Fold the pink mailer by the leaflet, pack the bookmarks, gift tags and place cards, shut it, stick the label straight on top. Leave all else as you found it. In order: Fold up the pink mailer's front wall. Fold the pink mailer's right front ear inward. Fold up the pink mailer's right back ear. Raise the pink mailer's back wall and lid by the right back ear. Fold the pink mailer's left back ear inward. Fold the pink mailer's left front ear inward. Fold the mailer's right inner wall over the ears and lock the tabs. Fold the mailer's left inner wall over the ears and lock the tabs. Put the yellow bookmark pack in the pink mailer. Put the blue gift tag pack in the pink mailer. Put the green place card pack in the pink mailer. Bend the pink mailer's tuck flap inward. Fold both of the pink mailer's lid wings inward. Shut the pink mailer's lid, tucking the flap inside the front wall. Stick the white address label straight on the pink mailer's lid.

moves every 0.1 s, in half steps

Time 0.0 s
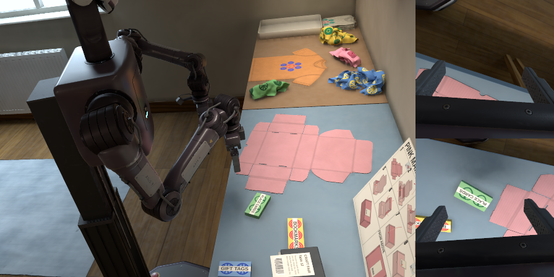C534 R491707515500600500490500599110e438684450 L464722598500600500490500599110e399625621

R498498498 L498498498
R498494498 L498492498e502490502
R498482498e502480502 L498478498e502480500
R497468496e502468502 L498468498e502468500
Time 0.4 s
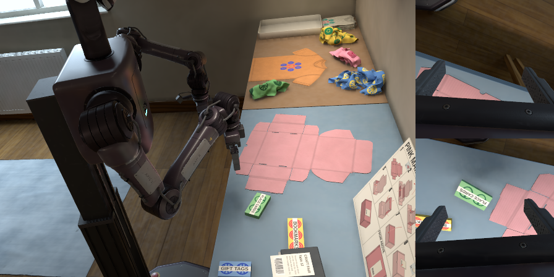C534 R491704516500600500490500599110e438682450 L464719598500600500490500599110e399623621

R497466496e500466502 L498466498e502464502
R497476496e500476502 L498474498e502472502
hold
L498498498
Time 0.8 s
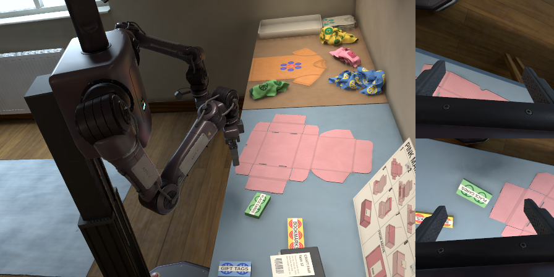C534 R491700515500600500490500599110e438677449 L464715598500600500490500599110e399618621

hold
hold
R498498498
hold
Re513498494
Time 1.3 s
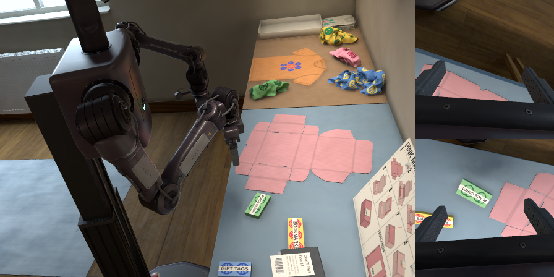C534 R491700515500600500490500599110e438678450 L464715598500600500490500599110e399618621

Re523496489
Re525496489
hold
hold
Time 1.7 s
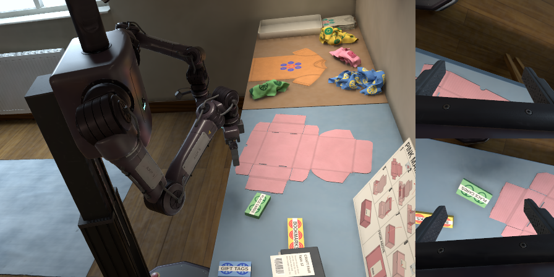C534 R491700515500600500490500599110e442677447 L464715598500600500490500599110e399618621

hold
B500501500
B501504498
B502510495
B503516492
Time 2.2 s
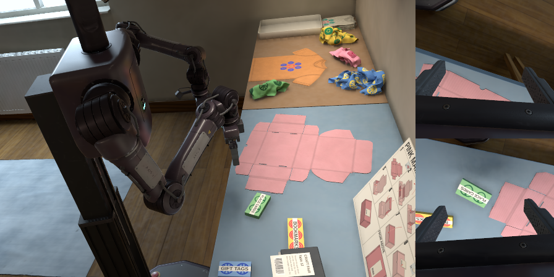C534 R491700516500600500490500600110e442677449 L464715599500600500490500600110e400618623

B504521490
B506526488
B507531486
B508535483
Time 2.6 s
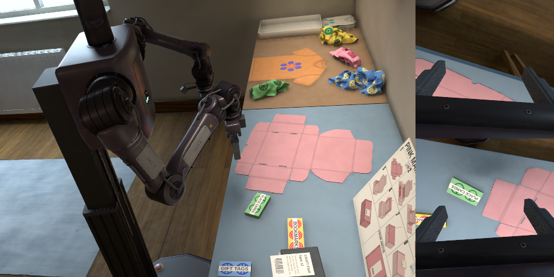C534 R494700525500600500494500600110e442677459 L470715609500600500494500600110e407618634

B508538481
B509542479
B510546478
B511550476
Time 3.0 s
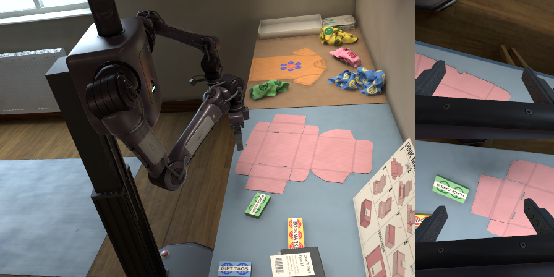C534 R498700537500600500500500600110e442677475 L479715622500600500500500600110e418618652

B512552475
B512554474
B513555473
B513557472
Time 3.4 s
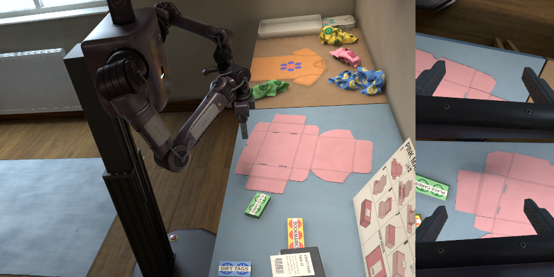C534 R505700554500600500508500600110e444677496 L493715640500600500508500600110e434618674

B513557472
B512557473
B513557473
B513556473
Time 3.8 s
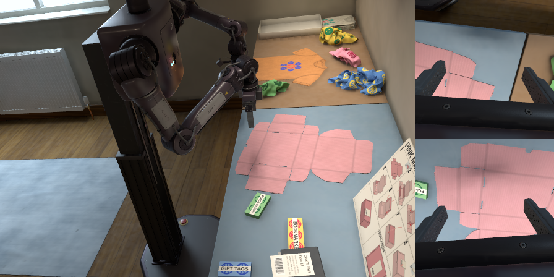C534 R513700570500600500517500599110e447677518 L509715657500600500517500599110e453618697

B512554473
B511552475
B511550476
B511547477
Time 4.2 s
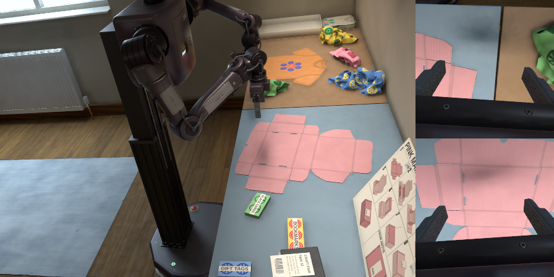C534 R522700585500600500525500597110e452677538 L525715672500600500525500597110e473618716

B510544479
B509540481
B508536482
B507531484
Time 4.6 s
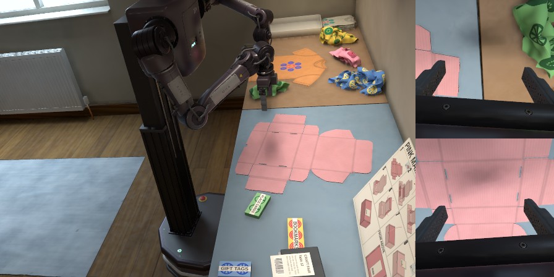C534 R531700596500600500530500595110e458677553 L539715683500600500530500595110e489618729

B505526487
B504522490
B503517492
B503511495
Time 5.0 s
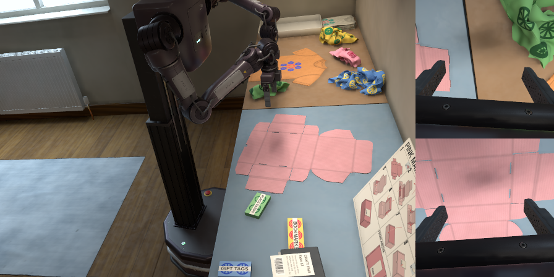C534 R535700601500600500534500594110e461677561 L546715688500600500534500594110e498618736

B501506497
hold
hold
hold
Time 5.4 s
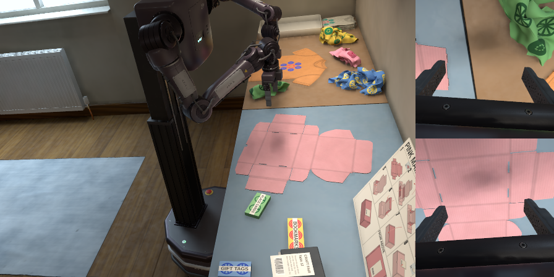C534 R535700602500600500534500594110e461677562 L547715688500600500534500594110e499618737

hold
hold
R491516495496486482494 L499510466497502492500e516496496
R483534490491468467485 L500520429494504483500e511522492
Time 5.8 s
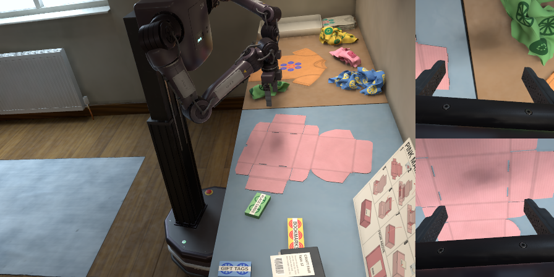C534 R535701602505600498530500595110e459678560 L547716686502600499535500594110e500618737

R468548486489456467500 L500524399491506475500e492566487
R460554487491448475474 L502528379488506471500
R454562490490440487500 L503532372488506473500
R450570491490436501490 L501536373489508477500
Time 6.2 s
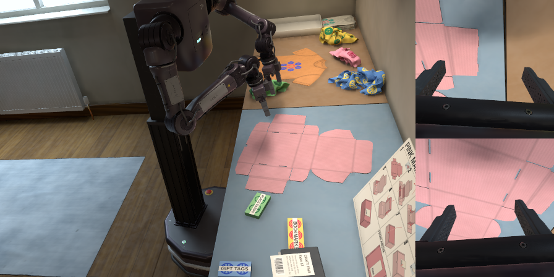C534 R527713599524597497492505600084e445679546 L548723661521597491539500592110e497637732

R448574491489436508500 L499538375494506489500
R446572489489438510489 L495540378500506500500
R446572487489438512500 L495538376503508506500
R445572485489436512490 L493536376505508509500
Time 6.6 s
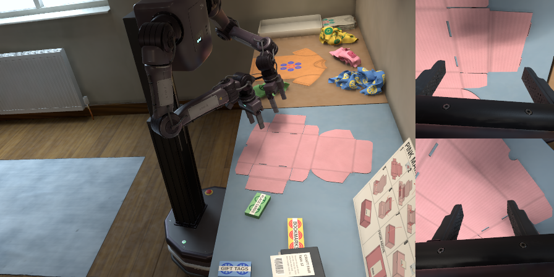C534 R516730597518598500445510583062e432678545 L548732634523597489544500590110e498662712

R445572485489436512500 L491536378508508511500
R444570488489438510492 L491536378506506511500
R450564489489442510500 L492540384506506511500
R456556488491450509500 L492548396506506511500
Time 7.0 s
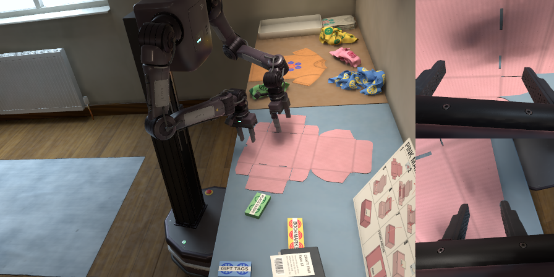C534 R505745594510599498413510547044e429677541 L547740607514599493549500587110e505674684

R473534494495470505500 L495560432503504508500
R490510499498490502500 L496570474
R498498502 L498556498500500498500
R497498505500500500500 L499534506
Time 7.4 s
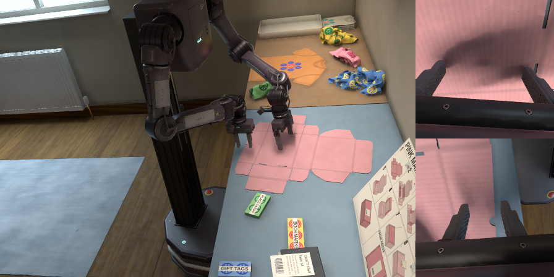C534 R501750593508600497407508535044e429676539 L547754597510599495551499586110e509673675

L497524506500500498500
L495524505502500498500
R502500498 L489528508
L483530510506498499500
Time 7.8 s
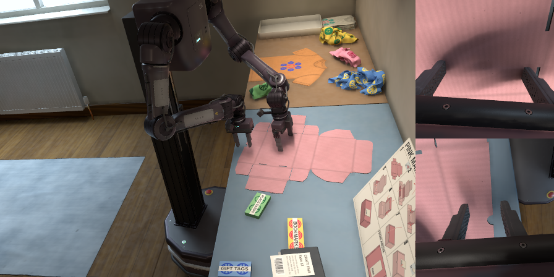C534 R501750594508600497407509534044e430676539 L547755598512599493551500586109e510673676

L481530511
hold
L481530511
hold
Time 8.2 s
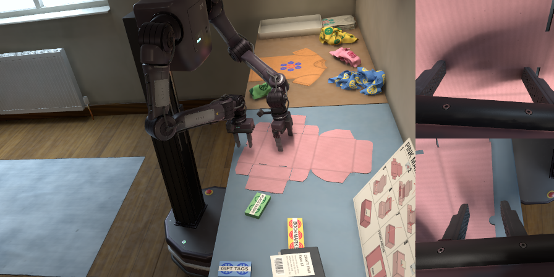C534 R501750594508600497407509535044e430676539 L547755598512599493551500586109e510673676

hold
hold
hold
R498498498
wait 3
R504514499
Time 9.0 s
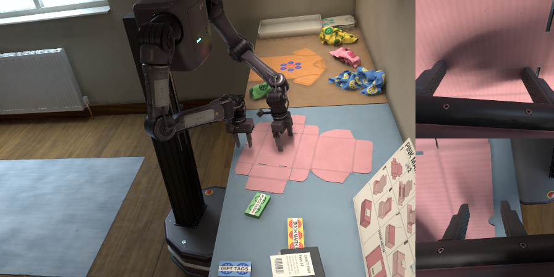C534 R501750594508600497407509535044e429676539 L547755598512599493551500586109e510673676

R506530499
R506530499
R506522499
R515510494
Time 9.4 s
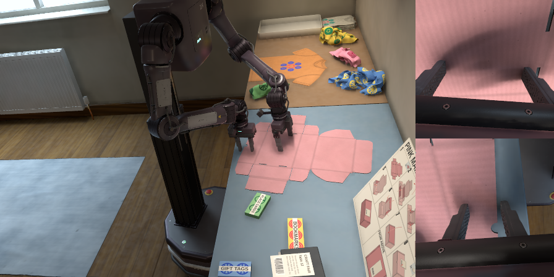C534 R503756594508600497406508534045e432677539 L547755598512599493550500586109e510673676

R525500489
R521494491
R519484491
R519472491
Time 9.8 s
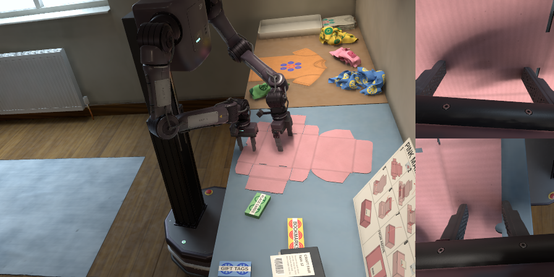C534 R504754593506600497406507534047e432678542 L546755598513599493550499587108e510673676

R521466489
R523466491499502494507
R519472491
R486504502
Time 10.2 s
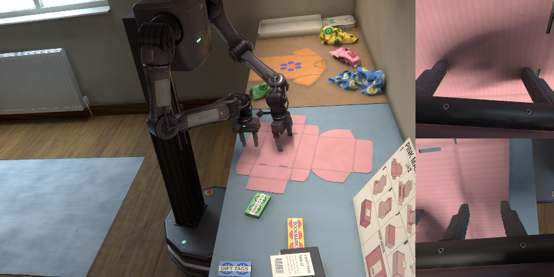C534 R507749592509600497407509535044e431678543 L546755598512599493549500587109e510673676

R465532511
R473536508
R492526503
R510510497500500498500
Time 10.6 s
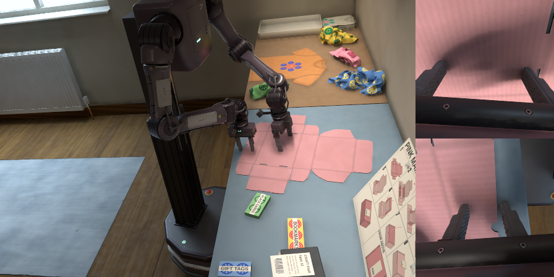C534 R503755593509600497407509535044e433677539 L546755598512599493549500587109e510673676

R519492493497500492500
R519476493496498484500
R515464494497498478500
R513458494498498472500
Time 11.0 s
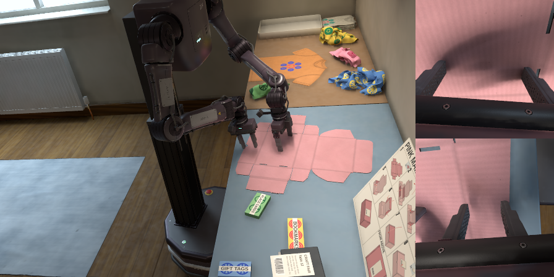C534 R507749592522597494409523534044e437674531 L546755598512599493549500587109e510673676

R515458492502498467500
R520462487504496467500
R524464485503492465500 L486530512506502501500
R531470478503492465500 L489530512
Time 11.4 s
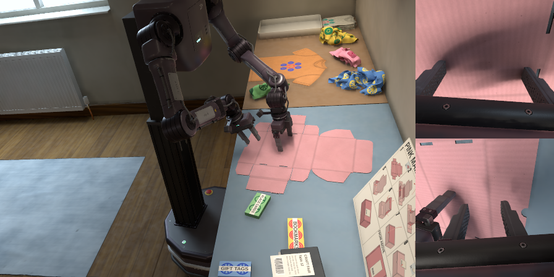C534 R513741589547588498416545531044e451664514 L546755598512599493549500587109e510673676

R536476471503492465500 L495530511504502501500
R542486468502492467500 L497530510502502502500
R545496463498494468500 L499528510
R544510466494496471500 L499528510500502502500
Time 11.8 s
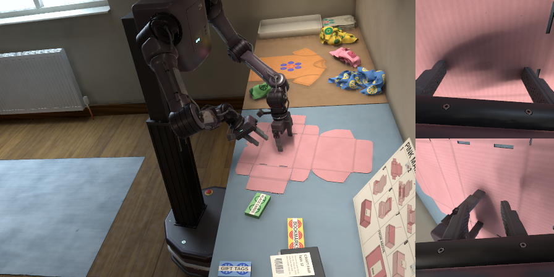C534 R522739581567574501429565527044e459657509 L546755598511599494549500587109e510673676

R540520470492496473500
R535524475494500483500
R524524483495502493500
R509512491498502500500
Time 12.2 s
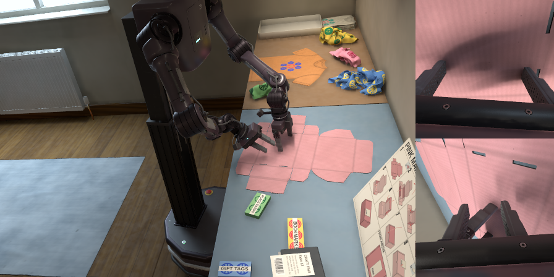C534 R528743576575566498436573523044e462658512 L546755598511599494549500587109e510673675

R494494497499504506500
R474474500496508513500
R458460502495510519460
R444458502497510525460
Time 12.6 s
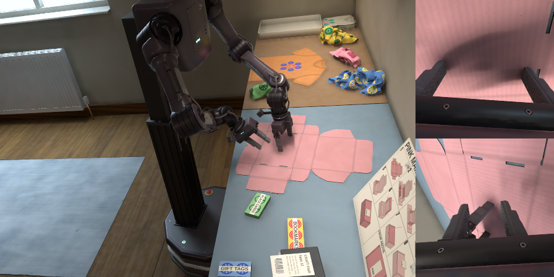C534 R521737576567574492430566526044e460657510 L546755598511599494549500587109e510673675

R433468497502510528460
R429488485507514525500
R432506473509518521468
R439520466511522521500
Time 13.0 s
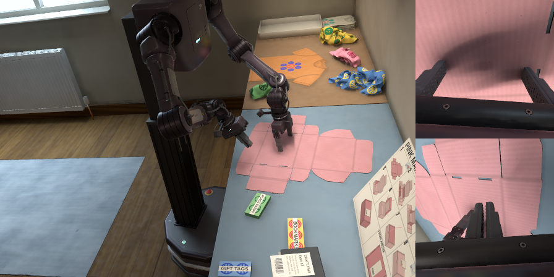C534 R505735572551585490423551538000e451654504 L546755598511599494549500587109e510673675

R446528463511526521500
R458536459509526521500
R471540462509526521500
R483544468511524521500e445506512
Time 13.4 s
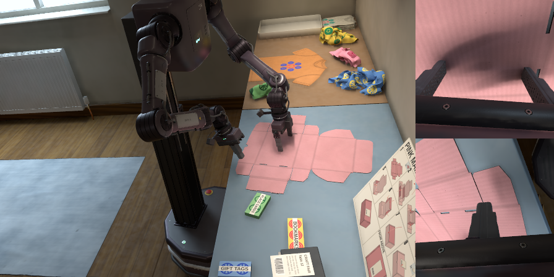C534 R497743563535593488425536556000e435652502 L546755598511599494549500587109e510673675

R498542474513522520500e461518522
R519534473515524518500
R534524471514528516500
R549512475514530512500
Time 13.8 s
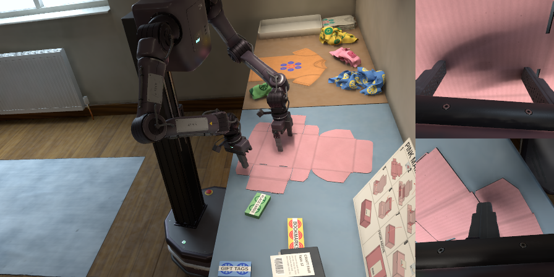C534 R501750557521597492435520573000e429658508 L546755598511599494549500587109e510673675

R560502482515528510500
R564498493517528510500
R561498506517528510500
R555496521519528507500
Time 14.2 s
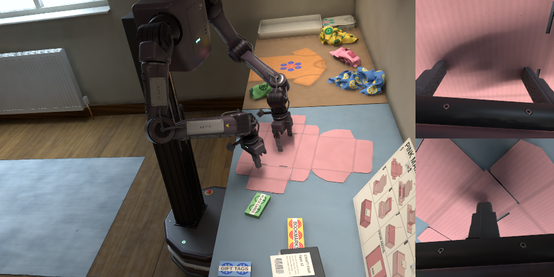C534 R514750556514599502452505588000e434668520 L546755598511599494549500587109e510673675

R547494532519526507500
R534492542517526510500
R525492549515528510500
R514492557515528510500
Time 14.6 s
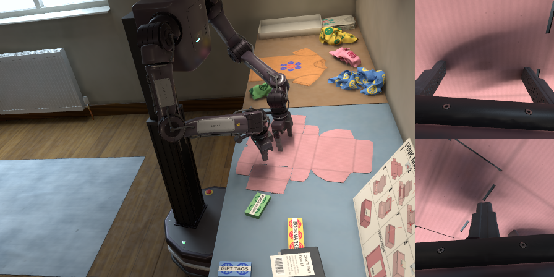C534 R521748566509599513472490595000e441674531 L546755598511599494549500587109e510673675

R502492560515528510500
R487496564515530510500
R474500562512528511500
R470504548507526509500
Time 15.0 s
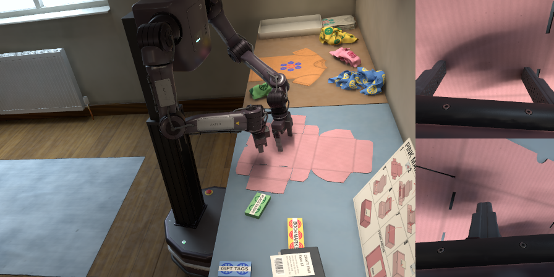C534 R517747579505597522494479597000e441678541 L546755598511599494549500587109e510673675

R476508532503522506500
R480508519501516504500
R489504508501512504500
R513496480496512503500
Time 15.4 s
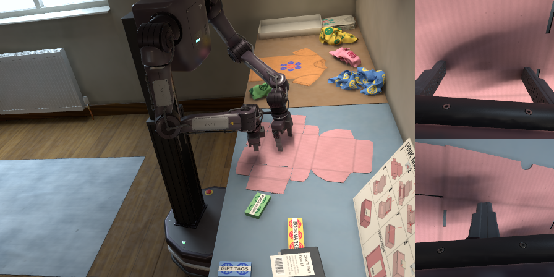C534 R513748582505598521507478597000e436678544 L546755598511599494549500587109e510673675

R538490452492514503500
R541490428488518504500e533498493
R532494411486522504526
R533494403488524504500
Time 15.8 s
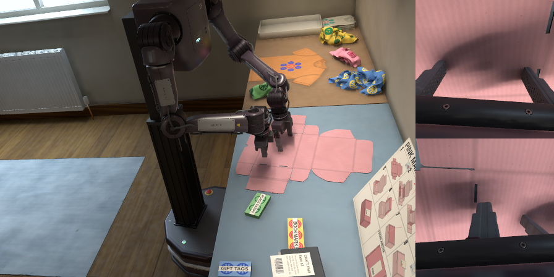C534 R521746565505599512522487597000e442678543 L546755598511599494549500587109e510673675

R539496404490520501540
R551498412492516501540
R560502419494514501536
R574512437498510502500
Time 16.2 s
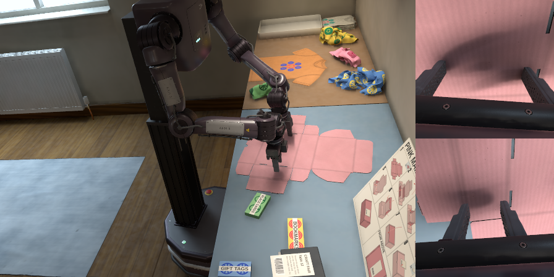C534 R533746546505600507534492594050e451676539 L546755598511599494549500587109e510673675

R582520452502504502500
R574518468504500501500
R556516478 L499528510500502500500
R531508490
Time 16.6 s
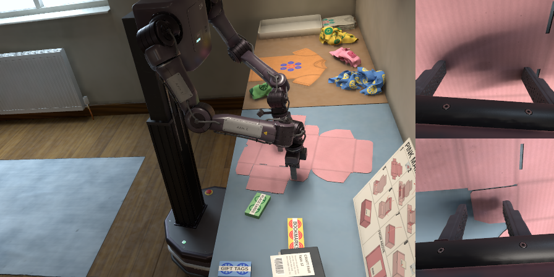C534 R547750540504599509535490593050e467671535 L546755598511599494549500587109e510673675

R510502499500500500500
hold
hold
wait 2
R502502502
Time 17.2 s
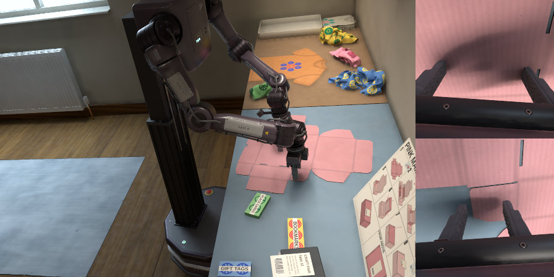C534 R548750540504599510535490593050e468670535 L546755598511599494549500587109e510673675

hold
R502502502
hold
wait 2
R472496518496480499500
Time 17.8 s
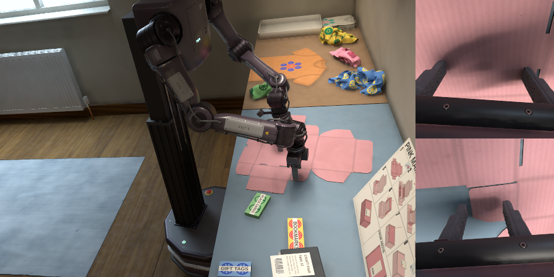C534 R548751540504599510535490593050e468670535 L546755598511599494549500587109e510673675

R442492536494458497497
R420490547492446497500
R410488553488438498500
R409490559488434498500
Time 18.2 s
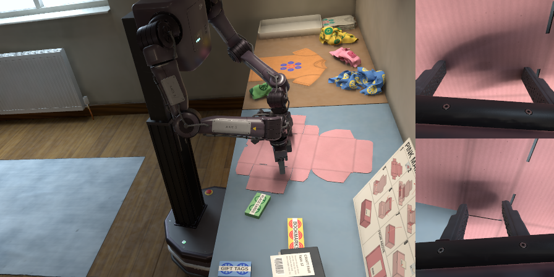C534 R532748549504600503496497600047e453674533 L546755598511599494549500587109e510673675

R414492564490434499500
R425496573490434499500 L495530511502502500500
R436500579492432499500 L493532511504500497500
R447506588494432499500 L492532513
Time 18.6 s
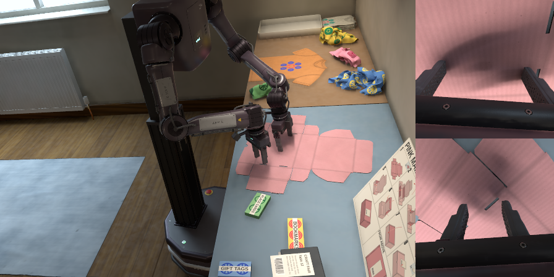C534 R514747565506600498447505585047e443673529 L546755598511599494549500587109e510673675

R455512597494434499497
R460512602494434499500
R463514600496436501500
R472526578498450500500
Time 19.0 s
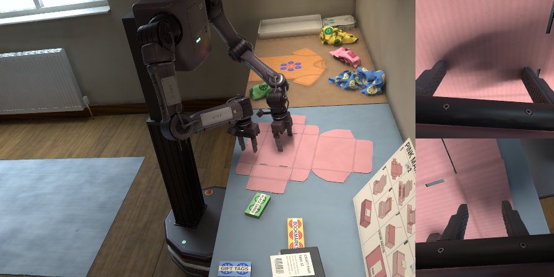C534 R505750587508600497413508548047e447673530 L546755598512599494549500587109e510673676

R484536549498468500500
R495532521498484500500
R501522504
R504512497502500500500
